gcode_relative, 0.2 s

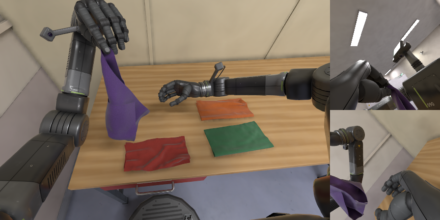R 440 -53 1018, -64 76 -8, 77 64 0, 40, tips 15 19 124, 21 74 126, 4 74 125, -12 74 121, -28 76 109. L 360 74 1253, -80 -46 -38, 32 20 -93, 0, tips 15 -42 125, 20 -54 127, 5 -44 123, -12 -47 122, -28 -49 109. Base. Head -6 49. Camera 87 -9 1389, 63 -7 -77, -10 -99 0

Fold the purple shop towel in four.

T1 G91 G1 X-8.6 Y12.2 Z5.7 A-0.9 B-1.1 C1.7 S39.1
T1 M100 (thumb) -0.1 1.2 0.0
